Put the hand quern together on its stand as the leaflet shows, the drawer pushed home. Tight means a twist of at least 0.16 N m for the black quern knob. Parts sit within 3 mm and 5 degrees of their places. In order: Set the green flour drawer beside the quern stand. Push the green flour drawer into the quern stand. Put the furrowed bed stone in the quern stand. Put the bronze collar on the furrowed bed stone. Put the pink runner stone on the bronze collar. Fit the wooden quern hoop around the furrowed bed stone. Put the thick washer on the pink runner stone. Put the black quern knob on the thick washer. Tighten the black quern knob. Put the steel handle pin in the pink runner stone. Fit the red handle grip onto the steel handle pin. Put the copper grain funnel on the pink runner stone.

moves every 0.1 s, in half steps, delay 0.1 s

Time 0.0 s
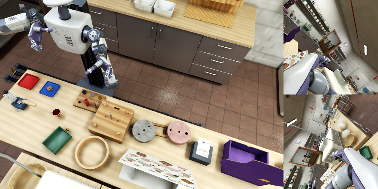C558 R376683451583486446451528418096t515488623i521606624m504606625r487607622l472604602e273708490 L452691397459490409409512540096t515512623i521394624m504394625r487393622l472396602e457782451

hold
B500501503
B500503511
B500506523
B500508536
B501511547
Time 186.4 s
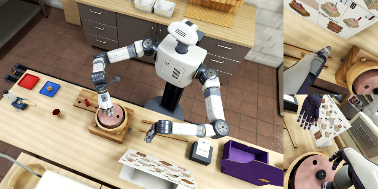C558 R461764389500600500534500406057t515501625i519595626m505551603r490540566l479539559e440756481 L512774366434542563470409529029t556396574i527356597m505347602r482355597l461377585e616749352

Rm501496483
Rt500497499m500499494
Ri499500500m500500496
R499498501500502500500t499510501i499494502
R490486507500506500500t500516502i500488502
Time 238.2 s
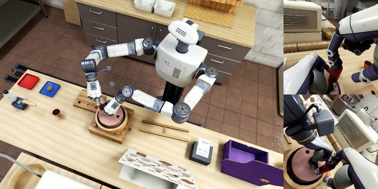C558 R446753399501600497524497403029t515525625i523569625m506568625r490540566l478539559e438750491 L448770392438574525535498594013t515475624i516439626m507455563r490458556l478458551e563736370

Ri501501501m500506502
R496528501 Lt501491498i502510497
R496532501 L499498496t500497499i500503499
R497536500m500506502 Lt500501500i500499500
R496538499 L500496497t500503500i499497500
R496538499 L501498496t501505500i500495500
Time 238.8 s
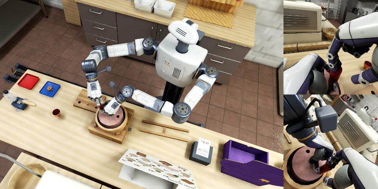C558 R446755399501600497524497403030t515524625i524569626m506570625r490540566l478539559e438751492 L448769392437574525535498594016t514477624i515437626m507455563r490458556l478458551e563736370

R496538499 L507490493t501509500i500486499m500502503r500501502l500502504
R497538500m501504502 L516478490t500504500i500489499m500501504r500502506l500501503
R497538500 L531466483t500501500i500493500m499501509r500500505l501502506e534476478
R497536500i500500499m501503502 L548466478t500498500i500499500m499501507r500501503l500500503e548476469
R497536500 L571484466500502503500m500500506r500500502l500500503e574492455
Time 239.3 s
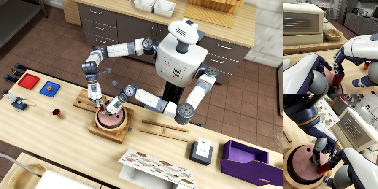C558 R446758399500600497523497403030t515525625i524569626m506571625r490540566l478539559e438752493 L455762390437574525535498594026t515482624i515425625m506457571r490459562l478460556e569732366

R497536500i499500500 L589508460501502504500i500501500r500500502l500500502e596508447
R499538499m500503502 L601524454503502506500r500500502e611520447
R499536499 L599526455503502506500m500500501r500500502e609526457
R497536500 L599530458503504506500r500500502l501500501e616526464
R497536500 L596528458501504507500e619526472
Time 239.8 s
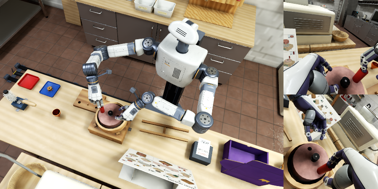C558 R446761399500600497523497403029t515525625i524568625m506569625r490540566l478539559e438753494 L480766379434570527537499593025t515481624i515426625m507457574r490459565l478460559e596737354

Ri500502501 L598528457501504507500r500500501l500501501e622524484
Rm501504502 L596528455503502506500l500501501e624526492
L594528455501502504500e624520501
L589526460501502504500e622516509
Ri500503501 L569522468501502504500
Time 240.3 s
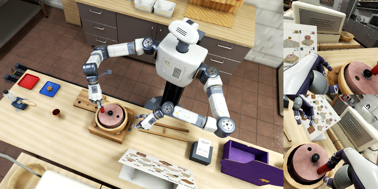C558 R446761399501600496523496403029t515525625i524568625m506569625r490540566l478539559e438753494 L506772369430566529539500592025t515481624i515426625m506457574r490459566l479461560e627742352

L544514476
Rm501504503 L518508487
Ri500503501
Ri499504501
hold
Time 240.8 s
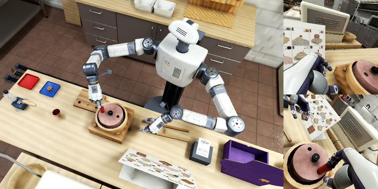C558 R446761399501600496523496403029t515525625i524568625m507569625r490540566l478539559e438753494 L512773367430565530539500592025t515481624i515426625m506457574r490459566l479461560e636743354

Rm500505503
hold
L493504496
Ri501504502m500505504 L490506493
hold
hold
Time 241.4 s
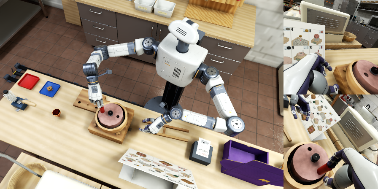C558 R446761399501600496523496403030t515525625i523569626m506570625r490540566l478539559e438753494 L512773366430565530539500592025t515481624i515426625m506457574r490459566l479461560e635744354

hold
R496528501507500501500i501504500m500504503
R497522500506500500500
R497514500504500499500
R500504500501500499500i501502500
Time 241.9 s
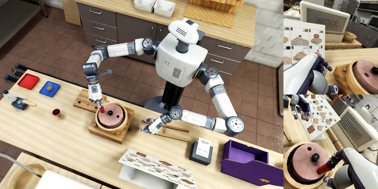C558 R446761399501600496523496403031t515525625i524572626m506569626r490540566l478539559e438753495 L511774366430565530539500592025t515481624i515426625m506457574r490459566l479461560e635744354

R500494500i500499500
R500482500i500497499
R501462499m500501500
R501446499500500500500m500497498
R503446500i500499500m500496497
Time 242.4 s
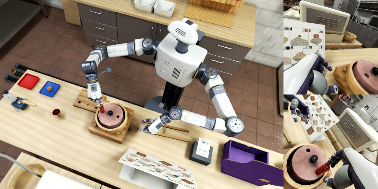C558 R446753399501600496523496403031t515525625i524570625m506572628r490540566l478539559e438750492 L511774366430565530539500592025t515481624i515426625m506457574r490459566l479461560e635744354

R500460500 L500502500
R499478501
hold
hold
L500500500
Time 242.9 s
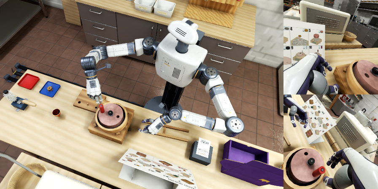C558 R446748399501600496523496403030t515525625i524569625m506569625r490540566l478539559e438748490 L511774366430565530539500592025t515481624i515426625m506457574r490459566l479461560e635744354

hold
hold
hold
Rt500499500i499502501m500499500
Rt500491501i498511502m499491494
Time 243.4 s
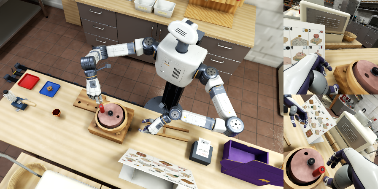C558 R446748399501600496523496403030t515524625i524570626m506569625r490540566l478539559e438748490 L511774366430565530539500592025t515481624i515426625m506457574r490459566l479461560e635744354

Rt500478502i496524502m499478478
Rt500469499i495530498m499478462
Rt501473497i495524496m499487462
Ri495514496m501495473
Ri496505498m501498490
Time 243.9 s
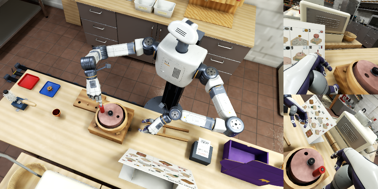C558 R446748399501600496523496403069t515490624i517604624m506545580r490540566l478539559e438748490 L511774366430565530539500592025t515481624i515426625m506457574r490459566l479461560e635744354

Rm501499494
hold
hold
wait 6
R497502500499502499500t500502501i500498501
R484510501496510496500t500515501i500489502
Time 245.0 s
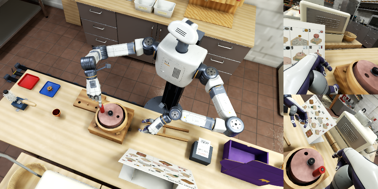C558 R446748399501600496523496403071t515488623i515605624m506544574r490540566l478539559e438748490 L511774366430565530539500592025t515481624i515426625m506457574r490459566l479461560e635744354

R467520504493520490500i500490501
R441534508487534484500t500511501i500493501
R421546511483546480500t500509503i500488502m500500499r500500499l501500499
R408552515480554477500t500510499i500487500m499500500r500500501l501500500
R404556514479558476500t500499497i500497499
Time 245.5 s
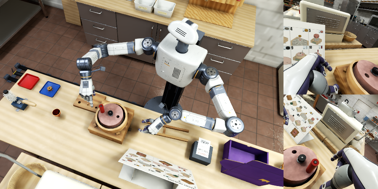C558 R431757400512598483490484402042t515507627i515586627m506544574r490540565l479539559e438754503 L511774366430565530539500592025t515481624i515426625m506457574r490459566l479461560e635744354

R402558515478560474500m500500501r500500501l500500501
R404558514478560474500e511510565
R405558515478560474500
R404560514478560474500i500501500
R405560512479560476500
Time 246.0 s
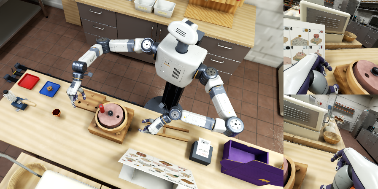C558 R404773403517587453434475429048t515504624i515590625m506544575r490540566l479539560e441757517 L511774366430565530539500592025t515481624i515426625m506457574r490459566l479461560e635744354

R408558512479558476500
R408558512479560476500
R409558511478560474500
R409560511478560474500
R409560511479558476500
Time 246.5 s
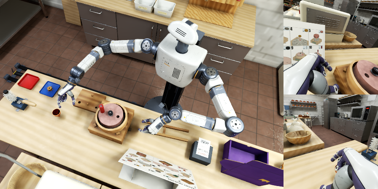C558 R382786405507574433406483472048t515503624i515590625m506544575r490540566l479539560e443764517 L511774366430565530539500592025t515481624i515426625m506457574r490459566l479461560e635744354

R414558509482556476500
R422552507483552477500
R438540505486542483500
R458526503489530489500
R479512501494516494500
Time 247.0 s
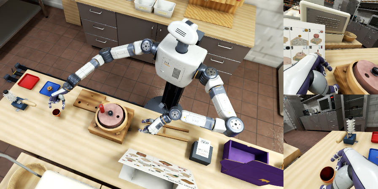C558 R364797407490564424401499512048t515503624i515590625m506544575r490540566l479539560e445774506 L511774366430565530539500592025t515481624i515426625m506457574r490459566l479461560e635744354

hold
R500500500
hold
R500504497
R500518489501502499500
R499532482
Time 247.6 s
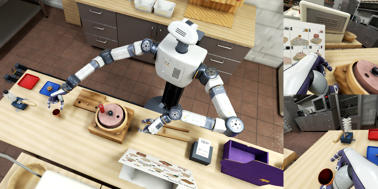C558 R363799407489564424401500515048t515503624i515590625m506544575r490540566l479539560e445775504 L511774366430565530539500592025t515481624i515426625m506457574r490459566l479461560e635744354

R500542477
R499538482
R500524489
hold
hold
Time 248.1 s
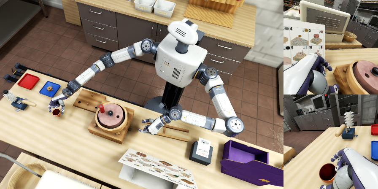C558 R363806403489564424401500515048t515503624i515590625m506544575r490540566l479539560e446778499 L511774366430565530539500592025t515481624i515426625m506457574r490459566l479461560e635744354

hold
Rt500507500i500494500
hold
Rt500507500i500494500
Rt500506500i500494500
Ri500495500
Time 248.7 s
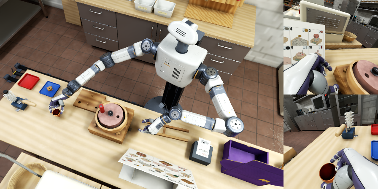C558 R363806403488564424401500515038t515510624i515584625m506544575r490540566l479539560e446778499 L511774366430565530539500592025t515481624i515426625m506457574r490459566l479461560e635744354

Rt500504500i500495500
Rt500503500i500495500
Rt500499500i500499500
Rt500503500i500497500m500500499r500500499l500500499
Rt500508499i500493499m500500497r500500497l500500497
R500496500t500509499l501500497
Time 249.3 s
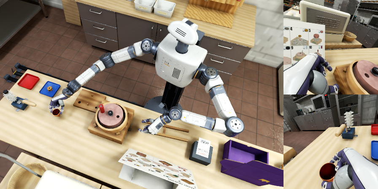C558 R363806403488564424401500515032t515514624i515578625m506544573r490540565l479539559e446778499 L511774366430565530539500592025t515481624i515426625m506457574r490459566l479461560e635744354

R500480500t500510499i501491499m500500497r500500497
R501456499m500500497r500500497l501501497e490480507
R511430492500496500500m500500497r500500497
R524414482500492500500m500500497r500500497l500500498
R541408471500488500500t501509500m500500497r500500497l500500498
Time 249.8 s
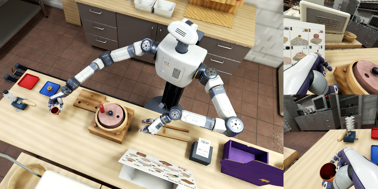C558 R365793401490564424401500513031t515515624i515578625m506544569r491540560l479540554e444774501 L511774366430565530539500592025t515481624i515426625m506457574r490459566l479461560e635744354

R555410462500484500500
R567414459500482500500m500500497r500501498l500501498
R574416461500482500500
R582424464500480500500m500500497r499501498e492478497
R588434467500480500500e492478500
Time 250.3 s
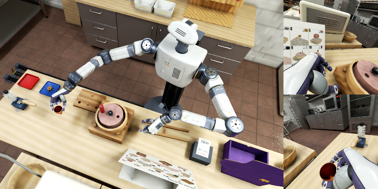C558 R385770391503564424400500496031t515515625i515578625m506544564r490541557l479541552e442768500 L511774366430565530539500592025t515481624i515426625m506457574r490459566l479461560e635744354

R595442471500480500500m500501498r499501499l500501499
R601450474500480500500
R606456477500478500500
R608462481500478500500t502509499r500502499
R612466482500478500500
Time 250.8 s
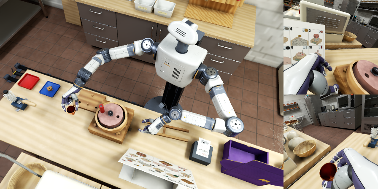C558 R412759385516565425402500479031t515515625i515578625m506545563r490542556l478542551e441766500 L511774366430565530539500592025t515481624i515426625m506457574r490459566l479461560e635744354

R613470484501478499500
R612478488500478497500e499498493
R613486489499480499500e500500494
R613496495500480500500
R615504499500480500500
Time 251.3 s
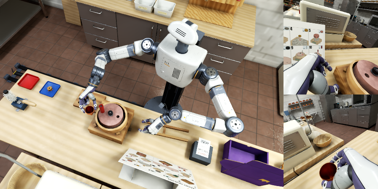C558 R439754382528564429407500463031t516515625i515578625m506545563r490543556l478542551e441767498 L511774366430565530539500592025t515481624i515426625m506457574r490459566l479461560e635744354

R615516505500482500500
R613522509500482500500
R610528509501482499500
R600530510501484499500
R568538506500490500500
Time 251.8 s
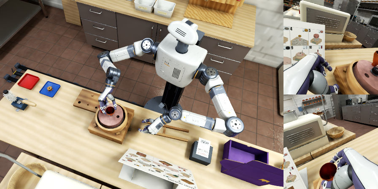C558 R469761385539565434414500449031t516515625i515578625m506545563r490543556l478542551e444772496 L511774366430565530539500592025t515481624i515426625m506457574r490459566l479461560e635744354

R535540504
R511526503
R501510501
R500500500500498500500
hold
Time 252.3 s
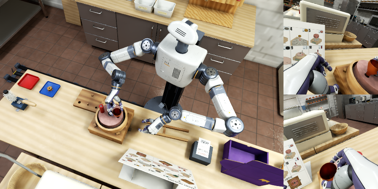C558 R472766385540565435415500448031t516515625i515578625m506545563r490543556l478542551e445775497 L511774366430565530539500592025t515481624i515426625m506457574r490459566l479461560e635744354

Rt500509499
hold
R500504500e499494501
R500508500501500501500
R501510501
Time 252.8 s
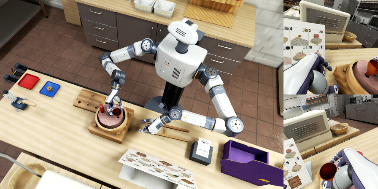C558 R472766385540565435415500448031t515515625i515578625m506545563r490543556l478542551e445774498 L511774366430565530539500592025t515481624i515426625m506457574r490459566l479461560e635744354

R500510500501500501500
R500510500
R500510500
hold
hold
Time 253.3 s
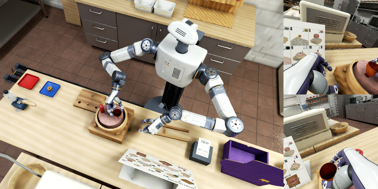C558 R472769385539566436415500448031t515515625i515578625m506545563r490543556l478542551e445775498 L511774366430565530539500592025t515481624i515426625m506457574r490459566l479461560e635744354

hold
R500508500
R500516500
R500518500
R500514500
hold
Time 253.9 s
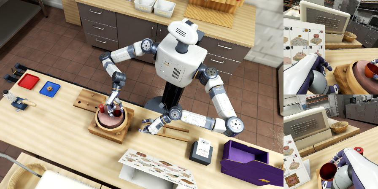C558 R472772385539565435415500448031t515515625i515578625m506545563r490543556l478542551e446777499 L511774366430565530539500592025t515481624i515426625m506457574r490459566l479461560e635744354

hold
hold
Rt500507499i501493499
R500500503t500502500i500498500
Rt500499500i500501500
R497496503t500497500i500503500
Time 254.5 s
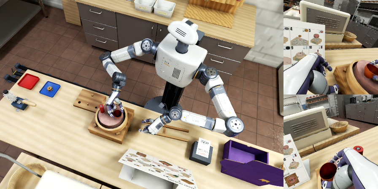C558 R472772386539566436415500448033t516514625i515579625m506545563r490543556l478542551e446777500 L511774366430565530539500592025t515481624i515426625m506457574r490459566l479461560e635744354

R494486508t500495500i500505500
R489474517t500491500i500508500m500499505r500498504l500500503
R481458538t500494500i500506500m500499506r500499504l500499503
R476446558m500500506r500498507l501498506
R468444582m500500506l500499503
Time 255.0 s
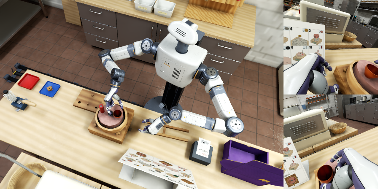C558 R469764393539566435415500448044t516506625i515587625m506544568r490541560l478540555e443771507 L511774366430565530539500592025t515481624i515426625m506457574r490459566l479461560e635744354

R467450595t499500500m500500505r500500503l500500503
R465456599500500500500m500500504r500500502l500500502e508392641
R467458595m500500502r500500502e526364646
R476468575
R487478549r500500502l501500501
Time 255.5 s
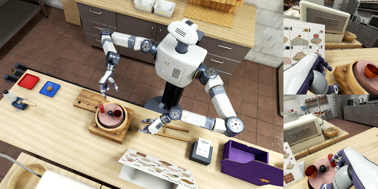C558 R460753417539566435415499448044t515506625i515587625m506544574r490541565l478540558e447742539 L511774366430565530540500592025t515481624i515426625m506457574r490459566l479461560e635744354

R494488523
hold
Rl500499501
hold
R499500501
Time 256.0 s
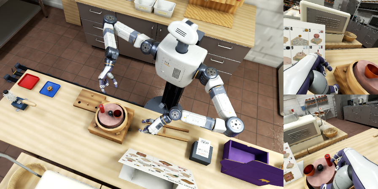C558 R460752419539566435415500448044t515506625i515587625m506544574r490541566l479539560e451730545 L511774366430565530539500592025t515481624i515426625m506457574r490459566l479461560e635744354

hold
R500500500
hold
hold
hold
